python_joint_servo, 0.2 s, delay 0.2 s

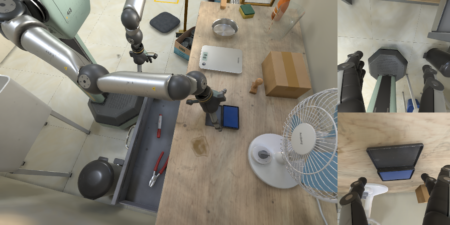R joints 71 25 -38 42 -61 -41 -19, 840 -310 874, 55 4 -83, -5 100 1, 123, tips 0 -72 145, 23 100 131, 0 69 146, -23 100 131. L joints 91 2 -106 101 -74 -2 -82, 407 -55 758, 0 0 -100, 0 -100 0, 126, tips 0 76 145, 23 -74 147, 0 -74 147, -23 -74 147. Torso joints 640. Camera 707 -614 1478, -12 40 -91, 98 21 -4
right.servo_j([1.237, 0.433, -0.665, 0.725, -1.071, -0.714, -0.333])
right.gripper.move(0.123)
right.move_thumb(0.000, -0.072, 0.145)
right.move_index(0.023, 0.100, 0.131)
right.move_middle(0.000, 0.069, 0.146)
right.move_ring(-0.023, 0.100, 0.131)
left.servo_j([1.582, 0.029, -1.855, 1.756, -1.292, -0.042, -1.423])
left.gripper.move(0.126)
left.move_thumb(0.000, 0.076, 0.145)
left.move_index(0.023, -0.074, 0.147)
left.move_middle(0.000, -0.074, 0.147)
left.move_ring(-0.023, -0.074, 0.147)
torso.move(0.640)

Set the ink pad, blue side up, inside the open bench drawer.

right.servo_j([1.389, 0.257, -0.596, 0.243, -0.830, -0.660, -0.710])
right.move_index(0.023, 0.103, 0.128)
right.move_ring(-0.023, 0.103, 0.128)
left.servo_j([1.583, 0.028, -1.854, 1.756, -1.293, -0.041, -1.421])
